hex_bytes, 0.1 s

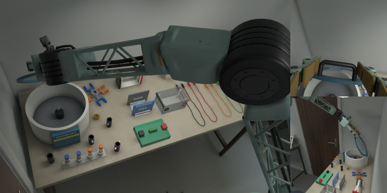R -244 747 684, -30 68 66, 91 0 41, 100. Base. Camera 1997, 13 79 60, 99 -16 0

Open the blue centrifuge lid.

8FC7FB8898097E4802780800800800
